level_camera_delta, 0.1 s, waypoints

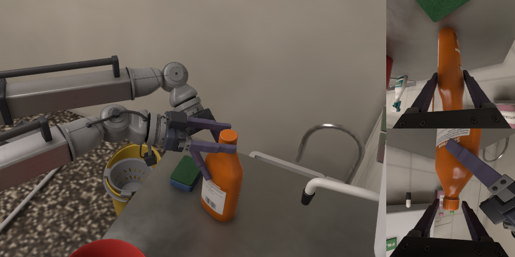R 102 547 597, 98 20 9, -9 0 100, 56. L 94 657 610, 48 65 -58, 77 0 64, 60. Camera 793, 3 66 75, 100 -5 0

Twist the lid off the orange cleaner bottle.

R500500500500500500460 L500499500500500500490
